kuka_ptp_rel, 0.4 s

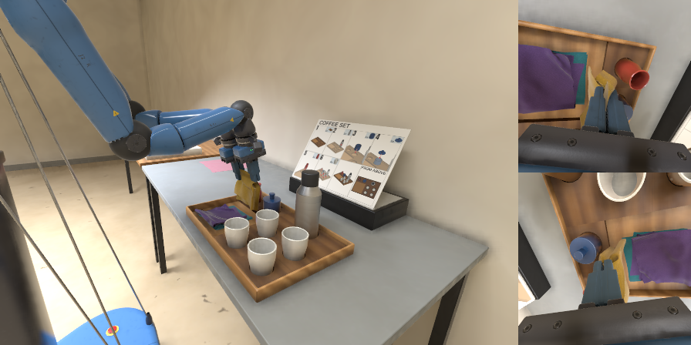R joints -6 18 89 -2 -93 -85, 591 -166 967, 23 0 -97, -97 -1 -23, 2. L joints -32 30 66 -7 -84 -58, 587 -65 945, 25 0 -97, 97 1 25, 7. Torso joints 798. Base. Camera 173 -849 1233, 51 81 -30, 85 -53 2

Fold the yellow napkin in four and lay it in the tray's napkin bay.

R: PTP_REL {A1 -0.37, A2 -5.01, A3 2.31, A4 -0.27, A5 4.50, A6 0.53}
R: GRIP(0.8)
L: PTP_REL {A1 -1.49, A2 -3.83, A3 1.70, A4 -1.17, A5 3.10, A6 1.91}
L: GRIP(6.4)
